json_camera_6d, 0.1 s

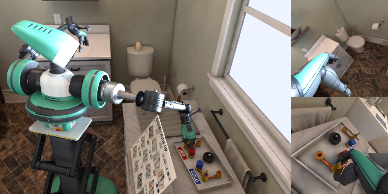R 252 271 1432, -12 70 70, 36 69 -63, 29, tips 15 24 124, 25 68 126, 6 67 125, -10 42 56, -22 42 51. L -423 -340 1623, -4 83 56, -22 54 -81, 96, tips 15 12 123, 21 -106 124, 4 -106 125, -13 -107 122, -28 -104 102. Base. Camera 1884, 4 -83 -56
{"right": {"position": [0.252, 0.271, 1.432], "rotation": [0.923, -0.179, 0.340, 0.364, 0.689, -0.626], "gripper": 0.029, "thumb": [0.015, 0.024, 0.124], "index": [0.025, 0.068, 0.126], "middle": [0.006, 0.067, 0.125], "ring": [-0.010, 0.042, 0.056], "little": [-0.022, 0.042, 0.051]}, "left": {"position": [-0.423, -0.340, 1.623], "rotation": [0.974, 0.161, -0.162, -0.223, 0.537, -0.814], "gripper": 0.096, "thumb": [0.015, 0.012, 0.123], "index": [0.021, -0.106, 0.124], "middle": [0.004, -0.106, 0.125], "ring": [-0.013, -0.107, 0.122], "little": [-0.028, -0.104, 0.102]}, "base": [0.000, 0.000, 0.000]}

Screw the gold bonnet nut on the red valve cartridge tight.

{"right": {"position": [0.251, 0.270, 1.433], "rotation": [0.998, 0.030, 0.051, 0.014, 0.719, -0.695], "gripper": 0.014, "thumb": [0.018, 0.039, 0.120], "index": [0.023, 0.060, 0.124], "middle": [0.006, 0.061, 0.123], "ring": [-0.011, 0.042, 0.056], "little": [-0.022, 0.042, 0.050]}, "left": {"position": [-0.423, -0.340, 1.623], "rotation": [0.974, 0.160, -0.162, -0.223, 0.537, -0.814], "gripper": 0.096, "thumb": [0.015, 0.012, 0.123], "index": [0.021, -0.106, 0.124], "middle": [0.004, -0.106, 0.125], "ring": [-0.013, -0.107, 0.122], "little": [-0.028, -0.104, 0.102]}, "base": [0.000, 0.000, 0.000]}
